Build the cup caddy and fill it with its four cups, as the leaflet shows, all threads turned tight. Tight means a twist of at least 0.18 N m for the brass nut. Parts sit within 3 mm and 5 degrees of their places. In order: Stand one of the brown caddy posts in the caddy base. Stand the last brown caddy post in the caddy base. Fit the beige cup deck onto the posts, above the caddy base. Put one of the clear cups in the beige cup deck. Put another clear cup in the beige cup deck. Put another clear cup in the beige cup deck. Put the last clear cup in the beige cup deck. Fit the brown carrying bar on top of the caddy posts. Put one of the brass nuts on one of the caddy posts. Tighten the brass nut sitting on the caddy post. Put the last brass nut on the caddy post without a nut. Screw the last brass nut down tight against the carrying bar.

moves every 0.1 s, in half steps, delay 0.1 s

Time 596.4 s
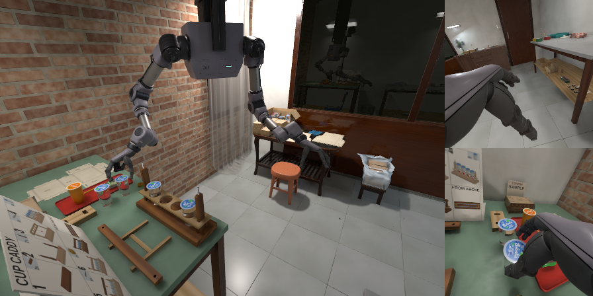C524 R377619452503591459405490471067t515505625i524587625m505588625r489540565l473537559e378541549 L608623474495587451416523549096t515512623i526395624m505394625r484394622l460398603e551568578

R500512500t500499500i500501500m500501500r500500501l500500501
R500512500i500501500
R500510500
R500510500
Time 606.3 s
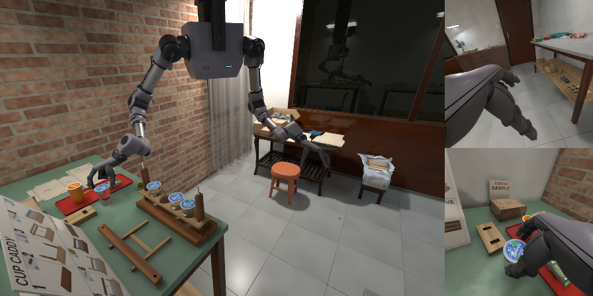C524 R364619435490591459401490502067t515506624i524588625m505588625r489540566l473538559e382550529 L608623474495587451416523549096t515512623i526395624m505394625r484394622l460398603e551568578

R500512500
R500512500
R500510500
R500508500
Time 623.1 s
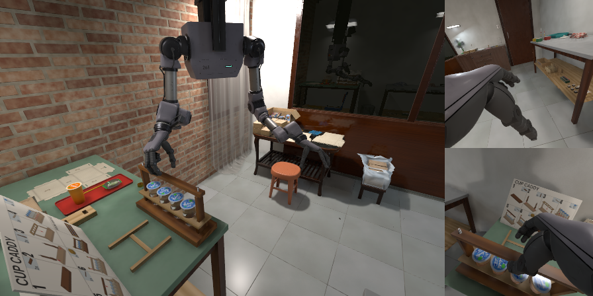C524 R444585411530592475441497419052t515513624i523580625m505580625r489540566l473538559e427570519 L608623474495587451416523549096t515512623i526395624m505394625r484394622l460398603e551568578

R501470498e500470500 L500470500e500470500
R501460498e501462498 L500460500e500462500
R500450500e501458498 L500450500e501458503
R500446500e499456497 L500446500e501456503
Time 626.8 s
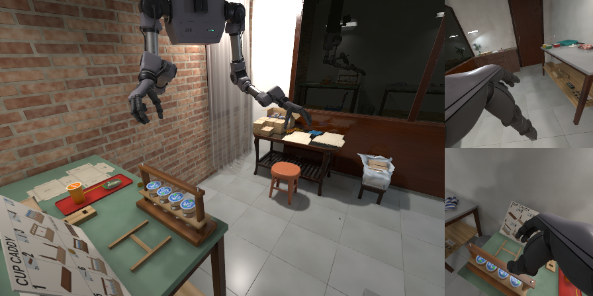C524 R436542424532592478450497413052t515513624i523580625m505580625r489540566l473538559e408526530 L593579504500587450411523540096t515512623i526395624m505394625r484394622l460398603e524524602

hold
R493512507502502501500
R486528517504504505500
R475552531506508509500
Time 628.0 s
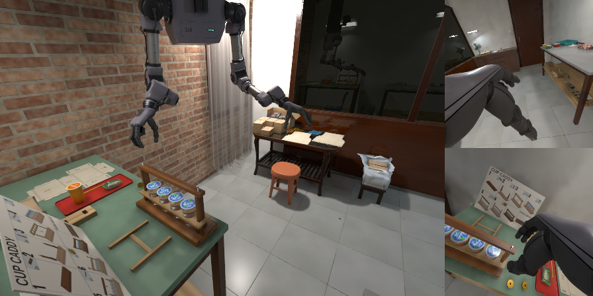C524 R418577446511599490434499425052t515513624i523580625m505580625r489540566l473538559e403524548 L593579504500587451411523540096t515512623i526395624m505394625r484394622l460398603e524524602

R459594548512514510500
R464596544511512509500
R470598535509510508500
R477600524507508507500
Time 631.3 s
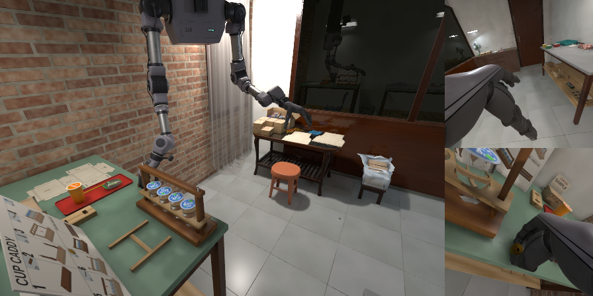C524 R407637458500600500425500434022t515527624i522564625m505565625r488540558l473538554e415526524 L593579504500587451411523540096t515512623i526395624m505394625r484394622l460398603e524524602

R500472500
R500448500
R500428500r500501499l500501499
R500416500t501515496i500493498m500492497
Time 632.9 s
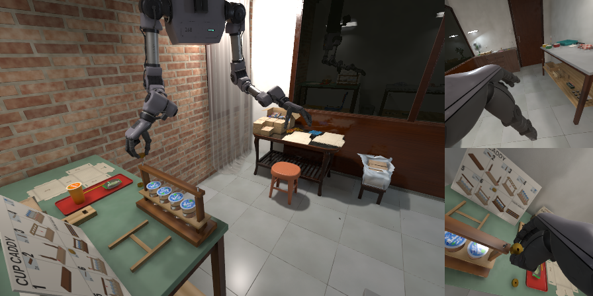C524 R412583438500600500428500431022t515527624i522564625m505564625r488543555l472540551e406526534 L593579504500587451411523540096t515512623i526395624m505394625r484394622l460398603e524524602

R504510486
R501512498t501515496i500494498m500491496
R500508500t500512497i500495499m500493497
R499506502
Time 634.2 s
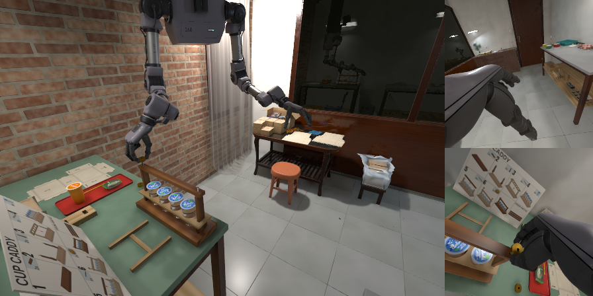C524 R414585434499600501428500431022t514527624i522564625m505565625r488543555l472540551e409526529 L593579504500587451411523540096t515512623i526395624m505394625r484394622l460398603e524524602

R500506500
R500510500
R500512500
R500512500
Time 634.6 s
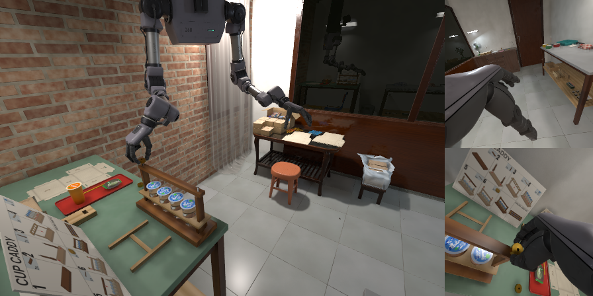C524 R414587434498600501428499431022t514527624i522564625m505565625r488543555l472540551e410526529 L593579504500587451411523540096t515512623i526395624m505394625r484394622l460398603e524524602

R500510500
R500508500
hold
R500500500t502515496m500491496
Rt502516496i500494498
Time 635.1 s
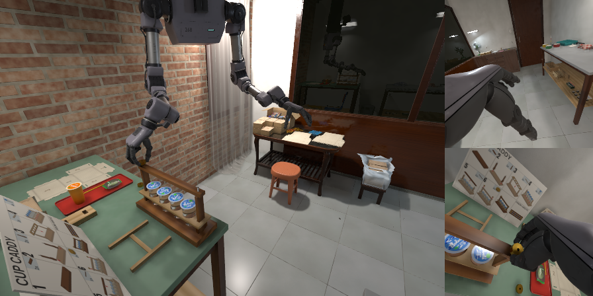C524 R414589434498600501428499431022t515527624i522564625m505564625r488543555l472540551e410526528 L593579504500587451411523540096t515512623i526395624m505394625r484394622l460398603e524524602

R500500500
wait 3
R500500500500524500500
R498500499499552502500
R499500497497578501500
R498500499497592501500t502519495i500493498m500490496
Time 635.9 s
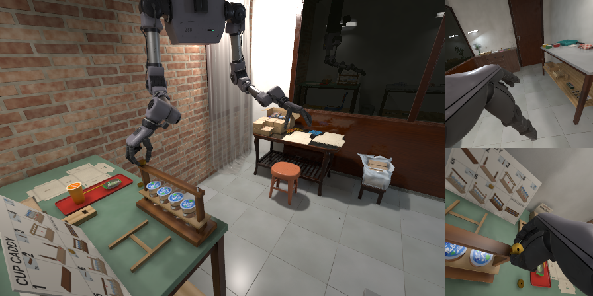C524 R414589434498600501417499444022t515527624i522563625m505564625r488543555l472540551e413526525 L592579504500587451411523540096t515512623i526395624m505394625r484394622l460398603e524524602

R498500499499598502500
R498500499499602502500
R497500498499602502500
R496500499499598502500
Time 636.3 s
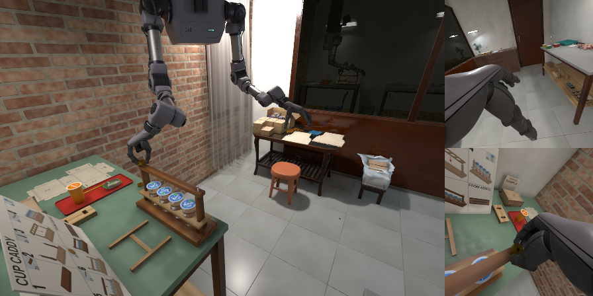C524 R413589434498600500400498508022t514527624i522563625m505564625r488543555l472540551e422523509 L593579504500587451411523540096t515512623i526395624m505394625r484394622l460398603e524524602

R497500501501586503500
R499500502502568501500
R499500502500540500500
hold
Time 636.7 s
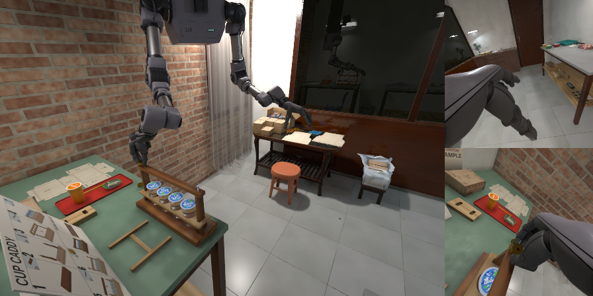C524 R413589434498600501425498566022t514527624i522563625m505565625r488543555l472540551e424516493 L593579504500587451411523540096t515512623i526395624m505394625r484394622l460398603e524524602

hold
hold
R498500499502494501500t502514496i500495499m500492497
R498500499502484501500t501505499i500498500m500497499
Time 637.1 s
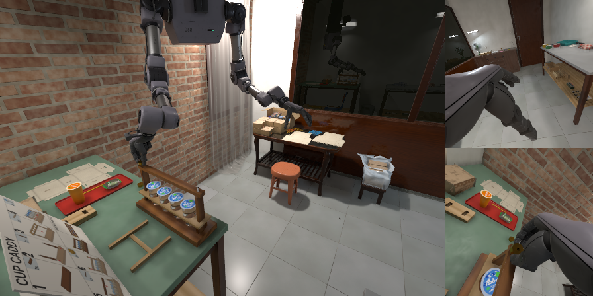C524 R413589434498600501427498568022t514527624i522563625m505565625r488543555l472540551e424516493 L593579504500587451411523540096t515512623i526395624m505394625r484394622l460398603e524524602

R500500500501462498500t500499500i500500499m500501500
R502502501501442498500i500500499
R503502502503418499500t499500500i500501500m500501500
R504502501503400499500t499499500m500501500
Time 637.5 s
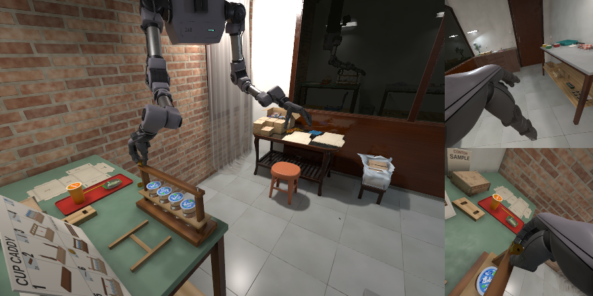C524 R413589434498600501413498549025t515525624i522564625m505566625r488543555l472540551e424518498 L592579504500587451411523540096t515512623i526395624m505394625r484394622l460398603e524524602

R502502501501394498500t499497500i500503501m500503500
R502500501501390498500i500502500
R502500501500390500500t500499500i500503500r500499502l500499502
R503500502500390500500t501500500m500501500r500499505l500499504
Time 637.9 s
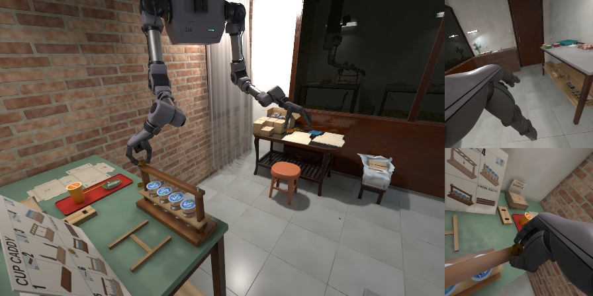C524 R413589434498600502402499479030t514523624i522567625m505569625r488543555l472540551e419525516 L593579504500587451411523540096t515512623i526395624m505394625r484394622l460398603e524524602

R502500501501390498500i500502500r500499506l501498505
R501500503502390497500r500499505l500499505
R501500503502390497500i500501500r500499505l500499504
R501498503501390496500r500499504
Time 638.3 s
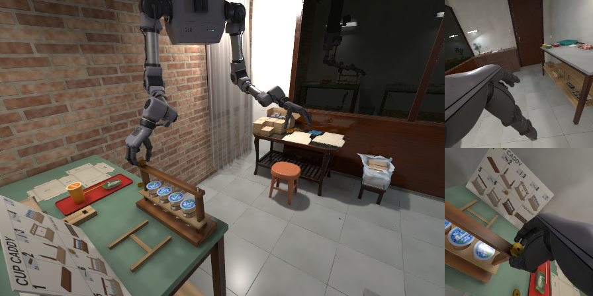C524 R414589434497600502446500416032t515523624i522569625m505570625r489541562l473538556e406526531 L593579504500587451411523540096t515512623i526395624m505394625r484394622l460398603e524524602

R501498503501388496500l500500502
R498498503502390497500m500501500l500500501
R499498502502392497500r500500501
R497498501502390497500
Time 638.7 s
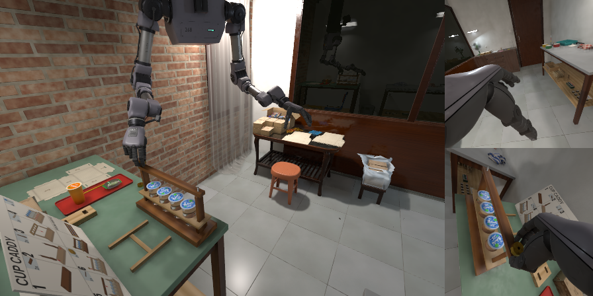C524 R414589435497600502520502402032t515523624i523570625m505570625r489540565l473538559e388521534 L592579504500587451411523540096t515512623i526395624m505394625r484394622l460398603e524524602

R497498501502388497500
R498498499505390496500
R500498500505390496500
R498496499505390496500
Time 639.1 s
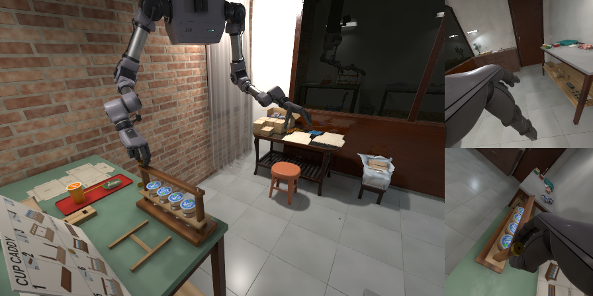C524 R413589435496600501583504444032t515523624i523570625m505571625r489540566l473538559e374514521 L592579504500587451411523540096t515512623i526395624m505394625r484394622l460398603e524524602

R498496499505390496500
R498496499505394496500
R501496498505406496500
R500498500506426499500
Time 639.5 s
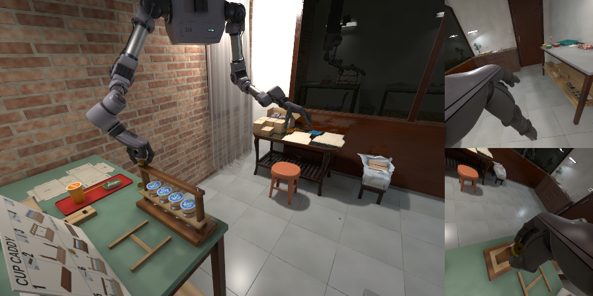C524 R413589435497600500598503518032t515523624i523570625m505571625r489540566l473538559e382512502 L592579504500587451411523540096t515512623i526395624m505394625r484394622l460398603e524524602

R500498500504456501500
hold
hold
hold
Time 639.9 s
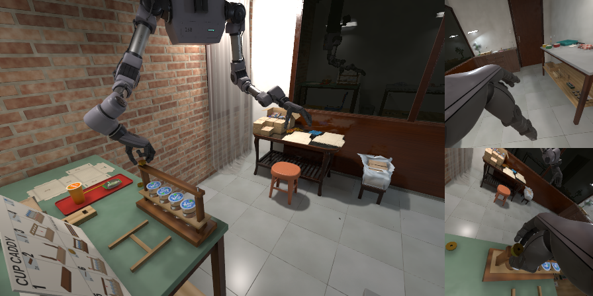C524 R413589435498600501586502551032t515523624i523570625m505571625r489540566l473538559e391512494 L592579504500587451411523540096t515512623i526395624m505394625r484394622l460398603e524524602

Rt500502500i500498500m500499500
Rt500505500i500495500m500495500
Rt500508500m500492500
Rt500504500i500495500m500496500
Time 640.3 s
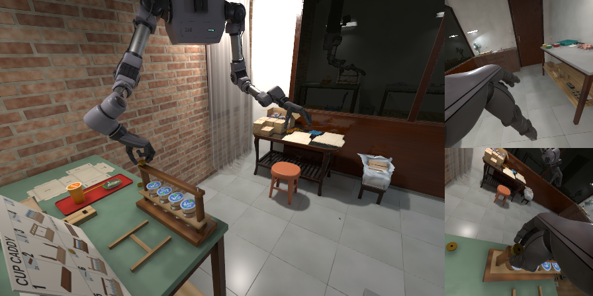C524 R413589435498600501586502551026t515526624i522567625m505568625r489540566l473538559e391512494 L593579504500587451411523540096t515512623i526395624m505394625r484394622l460398603e524524602

Rt500499500i500495500m500501500
Rt500504499i500499500m500497499
Rt501512497i500497499m500493498r500500498l500500498
Rt502517496i500495498m500492498r500500497
R500500500500504500500t502515496m500492497r500500497l500500497
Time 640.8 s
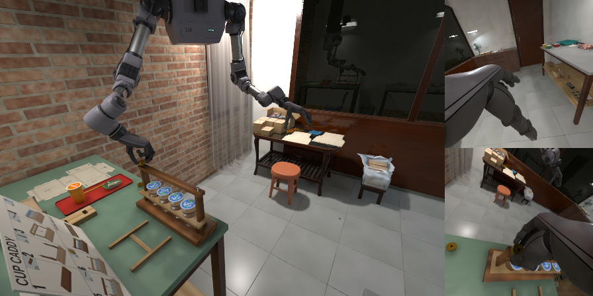C524 R413589435498600501586501551023t515527624i522564625m505567625r489540566l473538559e391512494 L593579504500587451411523540096t515512623i526395624m505394625r484394622l460398603e524524602

R500500500498526499500i500494498r500500497
R500500500497554501500t501514496r500500497l500500498
R499502502499582502500t501515496i499493498m500491497r500500497l500500498
R502502501497600501500t501517495m500490497r500500497l500500498
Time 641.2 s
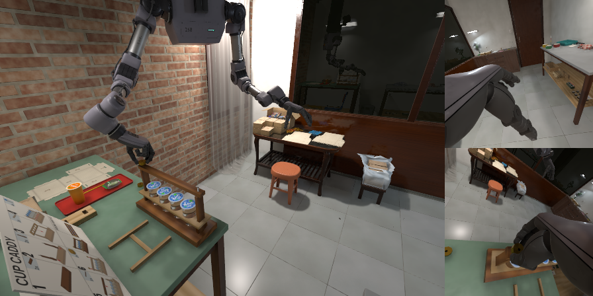C524 R413589435497600501594502534021t515529624i522564625m505567625r489540562l473538556e386512498 L593579504500587451411523540096t515512623i526395624m505394625r484394622l460398603e524524602

R502502501497612501500t502519494i499492497m500489496r500501497l500501498
R503502502496612499500t502520494r500501497l500501498
R503502499496612499500l500501498
R503502499496614499500r500501498l500501498
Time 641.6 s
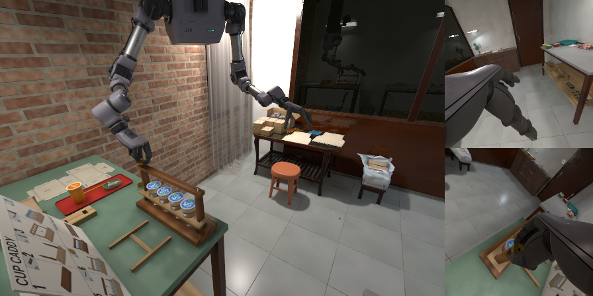C524 R413589435497600502588503453021t515529624i522563625m505566625r488541557l473539553e374514520 L593579504500587451411523540096t515512623i526395624m505394625r484394622l460398603e524524602

R503500499496612502500
R503502499496612502500
R504502498496612502500
R502502497496614502500
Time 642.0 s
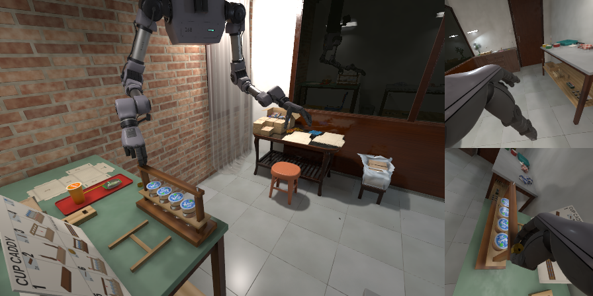C524 R414589435498600502539503408021t515529624i522563624m505566625r488542556l472539551e382519531 L593579504500587451411523540096t515512623i526395624m505394625r484394622l460398603e524524602

R502502497495612504500
R501500496495612504500
R499500497497612505500
R498500496498612503500
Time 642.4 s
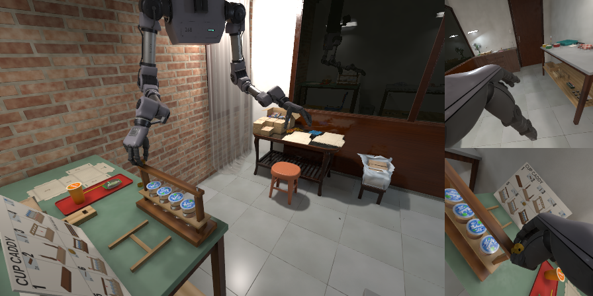C524 R414589434499600501461501408021t514529624i522563624m505566625r488542556l472539551e401525534 L593579504500587451411523540096t515512623i526395624m505394625r484394622l460398603e524524602

R498500496498610503500
R499500497498610503500
R498500499498612503500
R497500501499612504500
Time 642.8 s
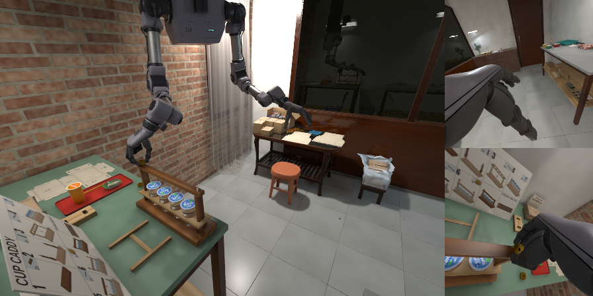C524 R414589434499600501407499463021t514529624i522563624m505566625r488542556l472539551e416526521 L593579504500587451411523540096t515512623i526395624m505394625r484394622l460398603e524524602

R496500499501612503500
R497500501501608503500
R496500502501594503500
R498500503501574503500
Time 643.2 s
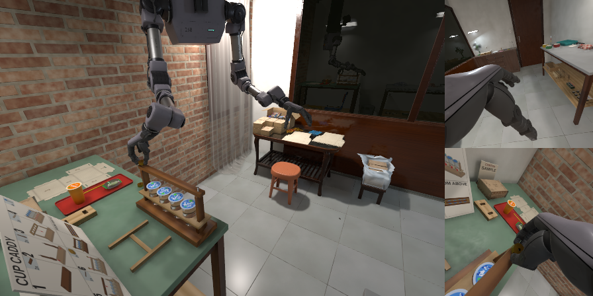C524 R413589434498600500412498547021t514529624i522563624m505567625r488542556l472539551e424518497 L593579504500587451411523540096t515512623i526395624m505394625r484394622l460398603e524524602

R499500502502544501500t503517495i500494499m500490496r500501500l500501499
R499500502502516501500t503515496i500495499
Rt502514496m500491497
R499500502500500500500
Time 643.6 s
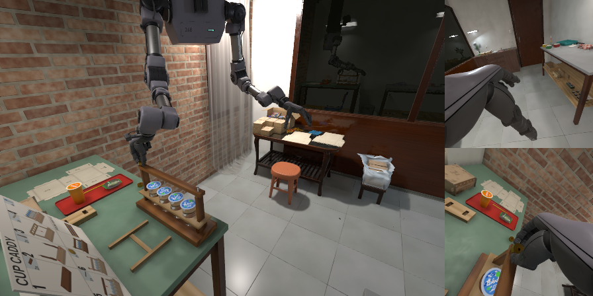C524 R413589434498600501427498568021t515529624i522564625m505567625r488543556l472540551e424515492 L593579504500587451411523540096t515512623i526395624m505394625r484394622l460398603e524524602

hold
hold
R500500500500494500500t501510498i500496499m500493498
R500500500500484500500t500503499i500499499m500498499
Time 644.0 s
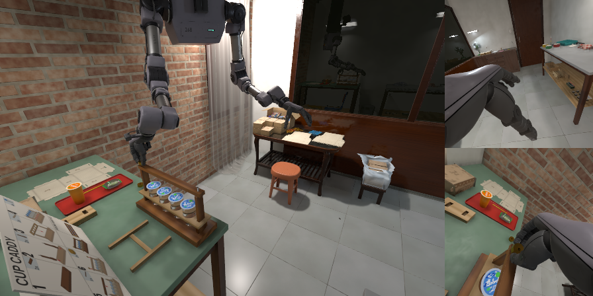C524 R413589434498600501427498569021t515529624i522564625m505567626r488543556l472540550e424516492 L593579504500587451411523540096t515512623i526395624m505394625r484394622l460398603e524524602

R502502501502464501500t500499500i500501500m500501500
R503502499503442499500
R504502501503416499500t500499500i500501500m500501500
R503502499501398498500i500501500m500501500
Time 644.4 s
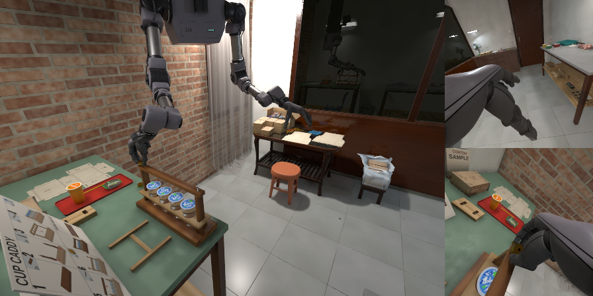C524 R413589434498600501413498549024t516527624i522565625m505568626r488543556l472540550e424518497 L593579504500587451411523540096t515512623i526395624m505394625r484394622l460398603e524524602

R503502502501392498500t499497500i500503500m500503500
R503500502501390498500t499496500i500503500m500504500
R502498501500390500500t500497500m500502500
R502500501500388500500t500499500i500502500r500498504l500498504
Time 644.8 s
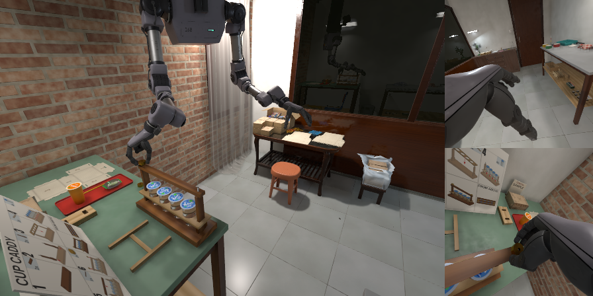C524 R414589434498600502402499478030t515525624i522568625m505571626r488543556l472540550e419525516 L593579504500587451411523540096t515512623i526395624m505394625r484394622l460398603e524524602

R502500501501390498500m500499499r500499505l501497505
R502498501502390497500r500499505l501498506
R501498503502388497500m500499500r500499505l500499505
R501498503501390496500r500499505
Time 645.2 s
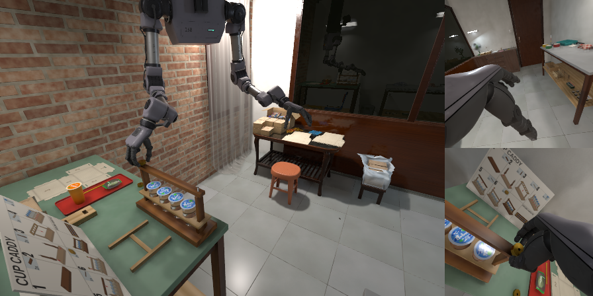C524 R414589434497600502455501411032t515523624i523570625m505571625r488541561l473537556e401525533 L593579504500587451411523540096t515512623i526395624m505394625r484394622l460398603e524524602

R501500503501390496500r500499504l500500502
R499498502501390496500
R497498501502390497500
R497498501502392497500
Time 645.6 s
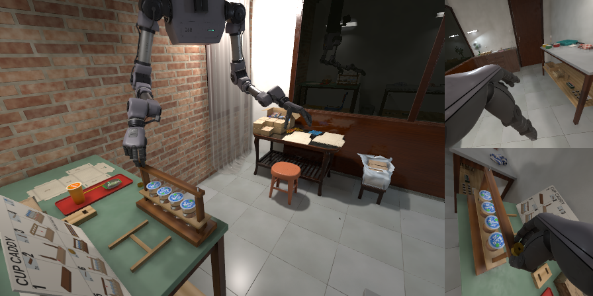C524 R414589435497600502522502402032t515523624i523570625m505570626r489540566l473537559e387521534 L593579504500587451411523540096t515512623i526395624m505394625r484394622l460398603e524524602

R498498499502392497500
R498496499503390495500
R498496499505390496500
R498496499505388496500
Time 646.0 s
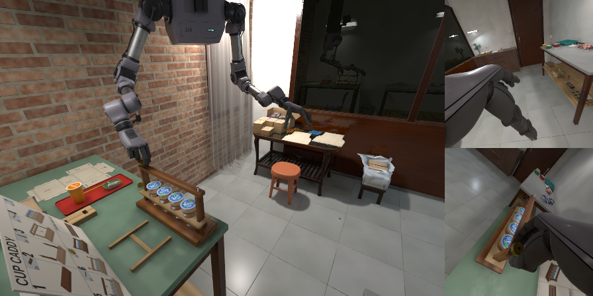C524 R413590435496600501583504445032t515523624i523570625m505570626r489540566l473537559e375514520 L592579504500587451411523540096t515512623i526395624m505394625r484394622l460398603e524524602

R500496500505388496500
R499496497505394496500
R499496497504404498500
R501496498504424498500
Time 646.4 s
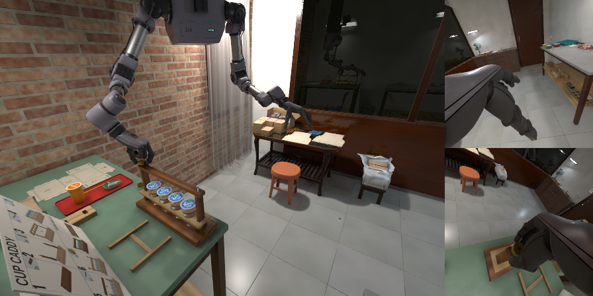C524 R413589435497600500598503519032t515523624i523570625m505570626r489540566l473537559e382512502 L592579504500587451411523540096t515512623i526395624m505394625r484394622l460398603e524524602

R502498501503456499500
hold
hold
hold
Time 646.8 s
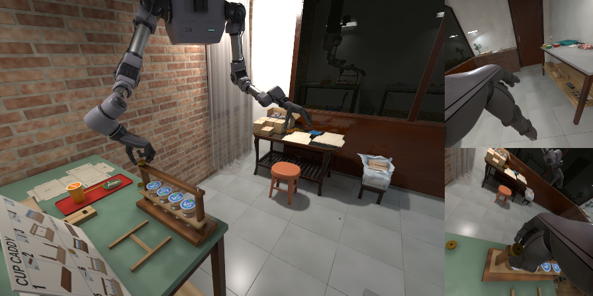C524 R413589435498600500585501552032t515523624i523570625m505570626r489540566l473537559e391512494 L593579504500587451411523540096t515512623i526395624m505394625r484394622l460398603e524524602

Rt500502500i500499500m500498500
Rt500505500i500496500m500494500
Ri499492500
Rt500505500i500496500m500494500
Rt500499500i500495500m500500499
